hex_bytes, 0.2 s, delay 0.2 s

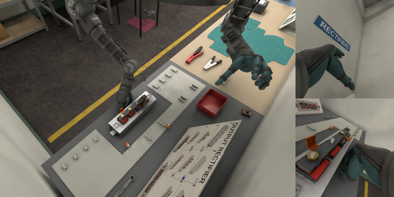R -90 813 522, 14 98 -10, -58 0 -82, 2, tips 18 33 106, 19 57 108, 7 44 64, -10 43 57. L 251 361 324, -66 15 -73, -41 75 53, 96, tips 15 12 123, 21 -106 124, 4 -106 125, -13 -107 122. Base. Camera 805, 2 81 58, 100 -3 0

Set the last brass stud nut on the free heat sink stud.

8287FE701800800800FFF7F67E880C7F481A80D8007F082A8007F381C800800800800800800000800800800800800800800800800800800800800800800
